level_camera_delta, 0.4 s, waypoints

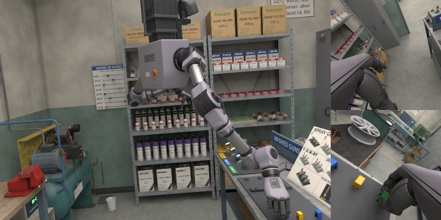R 391 549 942, 0 100 0, -5 0 -100, 17, tips 15 30 124, 22 62 125, 5 62 125, -11 40 66, -27 38 59. L 152 261 2065, 0 100 0, -86 0 -51, 96, tips 15 12 123, 26 -105 124, 5 -106 125, -16 -106 122, -40 -102 103. Base. Camera 583, -1 13 99, 100 8 0

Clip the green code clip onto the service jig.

R500497500499500501484t504534486i499485494m500483492r500500495l500500497 B500500500
